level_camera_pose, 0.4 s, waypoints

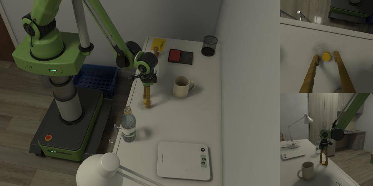R 30 1060 909, 0 100 0, -19 0 98, 50. Camera 1078, 0 74 67, 100 0 0
R507765477500600500481500598050

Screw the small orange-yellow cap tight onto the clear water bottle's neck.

R507765477500600500481500598011
